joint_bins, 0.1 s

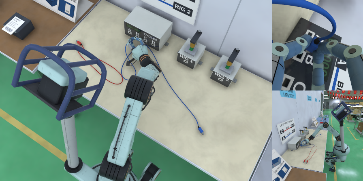R joints -15 28 100 120 54 -144, 606 345 62, 49 86 -15, 16 9 98, 7, tips 0 -18 150, 3 5 142, -8 6 146. Torso joints 49. Base. Camera -175 -239 1355, 37 26 -89, 56 -83 -2

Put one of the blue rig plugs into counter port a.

124 131 125 132 125 126 0 128 128 128 128 128 128 128 128 128 128 128 128 128
